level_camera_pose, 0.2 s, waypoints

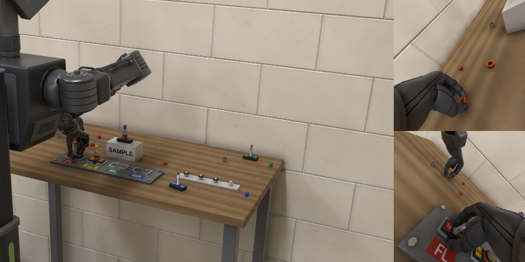R -403 677 1718, 0 100 0, 37 0 93, 36, tips 12 14 105, 20 63 105, 5 64 105, -8 34 55, -18 33 50. L -456 693 1941, 0 100 0, -78 0 -62, 11, tips 13 -26 105, 20 -49 106, 5 -51 106, -8 -34 55, -18 -33 49. Base. Camera 1567, 2 31 95, 100 -5 0
R399669679500600500537500593036t500500500i500500500m500500500r500500500l500500500 L386673735500600500422500438011t500500500i500500500m500500500r500500500l500500500 B500500500

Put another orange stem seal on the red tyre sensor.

R399669679500600500537500593037m500499500l500500499 L386672735500600500422500438000t500492498i499503499m500505499r500500498l501500498
